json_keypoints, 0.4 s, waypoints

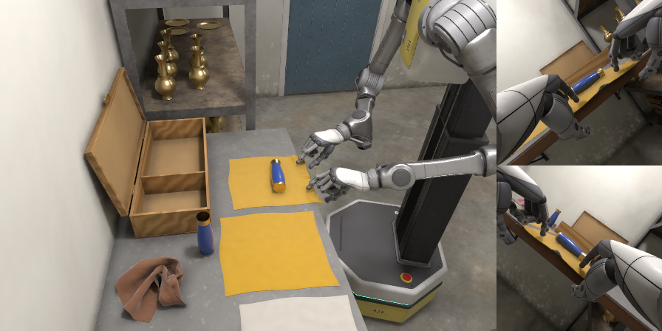R 379 206 -6, 46 33 -82, 67 47 57, 23, tips 15 32 135, 16 95 135, 7 47 80, -11 44 72. L 326 352 -5, 57 5 -82, -82 -7 -57, 33, tips 14 -22 134, 16 -95 136, 7 -47 80, -11 -43 72. Base. Camera 365 1200 742, 18 -77 -61, -98 -22 0
{"right": {"points": [323.5, 166.3, 92.3, 364.8, 195.5, -18.6, 393.5, 215.8, 5.7], "thumb": [15.5, 32.1, 134.6], "index": [15.9, 94.9, 135.3], "middle": [6.9, 47.1, 80.3], "ring": [-10.9, 43.6, 71.7]}, "left": {"points": [257.2, 345.6, 93.3, 303.9, 349.7, -20.4, 347.5, 353.7, 10.2], "thumb": [13.8, -21.6, 134.4], "index": [15.9, -95.2, 135.5], "middle": [6.8, -47.1, 80.3], "ring": [-10.7, -43.4, 71.8]}, "base": [0.0, 0.0, 0.000]}

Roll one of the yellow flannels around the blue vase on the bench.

{"right": {"points": [329.3, 169.3, 97.5, 372.1, 199.8, -12.1, 397.6, 217.8, 9.5], "thumb": [15.9, 38.8, 134.6], "index": [16.0, 94.7, 135.3], "middle": [7.1, 47.1, 80.0], "ring": [-10.9, 43.8, 71.2]}, "left": {"points": [263.5, 346.4, 98.3, 310.6, 350.5, -15.1, 353.5, 354.4, 15.0], "thumb": [13.9, -23.2, 134.4], "index": [15.9, -95.1, 135.6], "middle": [6.8, -47.4, 80.7], "ring": [-10.6, -43.6, 71.2]}}
